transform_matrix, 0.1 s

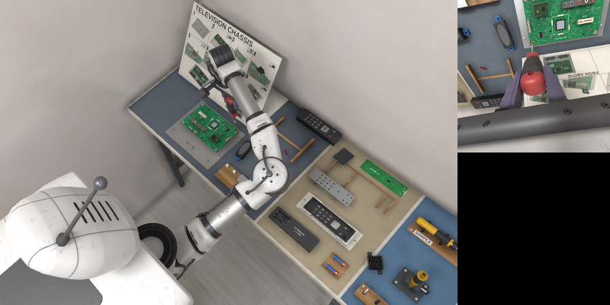R 740 236 194, 5 1 -100, -6 100 1, 31. Base. Camera 245 -395 1282, 28 41 -87, 70 -71 -10
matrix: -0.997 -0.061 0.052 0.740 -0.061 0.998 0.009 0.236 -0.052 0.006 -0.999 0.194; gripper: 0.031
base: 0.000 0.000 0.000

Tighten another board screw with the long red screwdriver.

matrix: -0.886 0.462 0.042 0.739 0.461 0.887 -0.015 0.235 -0.044 0.006 -0.999 0.193; gripper: 0.021
